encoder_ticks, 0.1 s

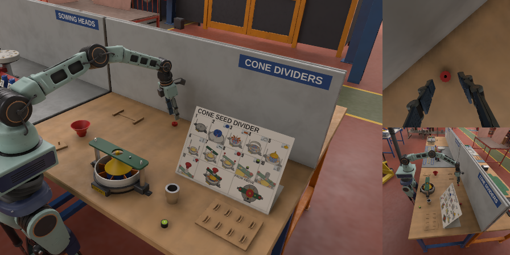R joints 0 72 -22 43 19 55 11, 766 -124 931, 20 -10 -97, -43 -90 1, 56. Torso joints 449. Base. Camera -395 -971 1714, 72 46 -52, 56 -83 5
2050,2863,1800,2542,2268,2672,2173,56,449,0,0,2048

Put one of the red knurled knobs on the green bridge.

2054,2879,1806,2534,2269,2651,2164,56,449,0,0,2048
